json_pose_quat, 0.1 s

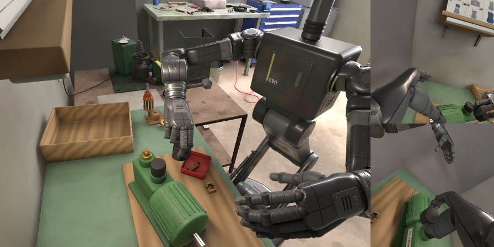R 542 4 227, 20 16 -97, 36 91 22, 36, tips 15 22 124, 23 73 126, 7 72 125, -10 43 56, -22 42 51. L 566 267 349, 20 -79 -58, -97 -11 -20, 96, tips 15 12 123, 21 -106 124, 4 -106 125, -13 -107 122, -28 -104 102. Base. Camera 831 371 670, -51 -62 -60, -80 60 6
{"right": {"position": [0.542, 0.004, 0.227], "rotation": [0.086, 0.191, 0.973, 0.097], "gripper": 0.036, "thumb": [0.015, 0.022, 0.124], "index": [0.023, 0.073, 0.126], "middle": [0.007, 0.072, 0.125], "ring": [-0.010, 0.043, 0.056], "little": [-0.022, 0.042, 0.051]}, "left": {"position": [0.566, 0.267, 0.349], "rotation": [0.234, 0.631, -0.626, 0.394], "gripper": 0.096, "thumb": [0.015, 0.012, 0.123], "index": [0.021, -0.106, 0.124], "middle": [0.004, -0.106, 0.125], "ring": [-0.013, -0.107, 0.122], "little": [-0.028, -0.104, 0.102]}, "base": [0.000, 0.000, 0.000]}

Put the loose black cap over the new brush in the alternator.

{"right": {"position": [0.574, -0.045, 0.224], "rotation": [0.042, 0.157, 0.986, 0.046], "gripper": 0.021, "thumb": [0.017, 0.045, 0.118], "index": [0.022, 0.060, 0.123], "middle": [0.006, 0.062, 0.122], "little": [-0.021, 0.042, 0.051]}}
